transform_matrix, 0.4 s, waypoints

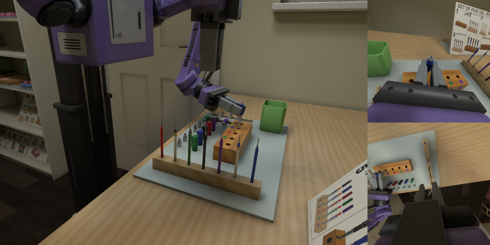R 499 -262 272, 0 0 -100, -3 -100 0, 20. L 525 -22 110, 92 -29 -25, -30 -95 1, 14. Base. Camera 630 -701 333, -36 86 -37, 92 39 2
right matrix: 1.000 -0.027 0.001 0.499 -0.027 -1.000 -0.002 -0.262 0.001 0.002 -1.000 0.272; gripper: 0.020
left matrix: 0.240 -0.297 0.924 0.525 -0.069 -0.955 -0.289 -0.022 0.968 0.006 -0.250 0.110; gripper: 0.014
base: 0.000 0.000 0.000

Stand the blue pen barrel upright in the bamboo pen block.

left matrix: 0.241 -0.297 0.924 0.525 -0.069 -0.955 -0.289 -0.022 0.968 0.006 -0.250 0.105; gripper: 0.000
